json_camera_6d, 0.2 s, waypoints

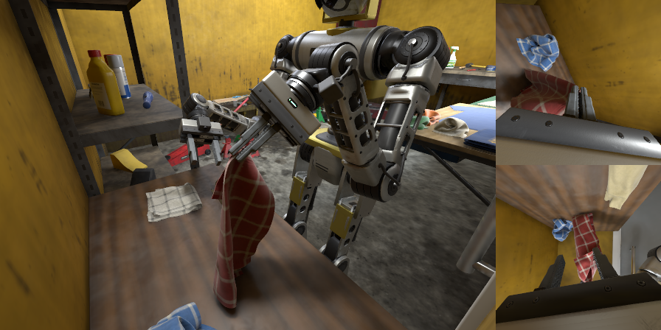R -107 -14 603, 25 80 -55, 89 3 45, 53. L -13 -21 369, -73 68 -6, -68 -73 -10, 4. Base. Camera 1269, -2 -89 -46
{"right": {"position": [-0.107, -0.014, 0.603], "rotation": [-0.378, 0.604, 0.702, 0.890, 0.030, 0.455], "gripper": 0.053}, "left": {"position": [-0.013, -0.021, 0.369], "rotation": [0.110, 0.031, -0.993, -0.678, -0.728, -0.097], "gripper": 0.004}, "base": [0.000, 0.000, 0.000]}

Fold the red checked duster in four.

{"right": {"position": [-0.107, -0.014, 0.603], "rotation": [-0.378, 0.604, 0.702, 0.890, 0.030, 0.455], "gripper": 0.053}, "left": {"position": [-0.018, -0.021, 0.368], "rotation": [0.018, -0.042, -0.999, -0.684, -0.729, 0.019], "gripper": 0.005}, "base": [0.000, 0.000, 0.000]}
